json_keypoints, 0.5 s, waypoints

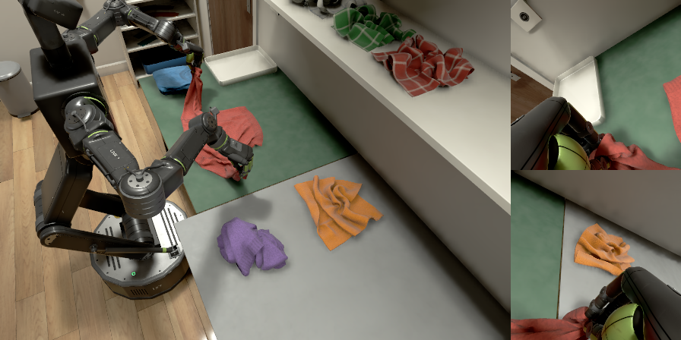R 430 -361 953, 0 0 -100, 89 -46 0, 0, tips 16 37 123, 21 51 125, 3 46 124, -13 47 122, -28 49 109. L 478 216 978, -1 0 -100, -96 -26 1, 0, tips 15 -31 124, 22 -45 124, 3 -44 124, -12 -46 122, -27 -88 110. Base. Camera 151 -1047 1803, 28 59 -76, 90 -43 0
{"right": {"points": [430.5, -360.8, 1072.6, 421.4, -356.0, 952.6, 439.1, -365.3, 952.5], "thumb": [15.7, 37.4, 122.8], "index": [20.5, 51.3, 125.0], "middle": [2.7, 45.5, 124.5], "ring": [-12.7, 47.0, 121.7], "little": [-28.0, 49.3, 109.4]}, "left": {"points": [479.9, 215.5, 1098.1, 468.7, 213.2, 978.2, 487.9, 218.5, 978.0], "thumb": [15.2, -30.8, 123.5], "index": [21.5, -45.2, 123.9], "middle": [3.5, -43.7, 123.9], "ring": [-12.4, -46.3, 121.8], "little": [-27.3, -87.7, 109.7]}, "base": [0.0, 0.0, 0.000]}

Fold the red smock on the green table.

{"right": {"points": [448.1, -330.6, 1096.2, 438.6, -326.3, 976.2, 456.9, -334.5, 976.1], "thumb": [17.9, 58.4, 113.9], "index": [19.7, 38.7, 119.5], "middle": [4.4, 39.9, 121.3], "ring": [-12.7, 46.9, 121.7], "little": [-27.7, 49.9, 109.4]}, "left": {"points": [513.2, 151.9, 1103.7, 502.5, 151.7, 983.8, 522.4, 152.9, 983.6], "thumb": [17.2, -52.2, 116.2], "index": [19.2, -33.8, 118.5], "middle": [4.4, -40.0, 121.8], "ring": [-12.5, -46.6, 121.9], "little": [-27.1, -88.9, 109.7]}, "base": [-0.2, -0.1, 0.000]}
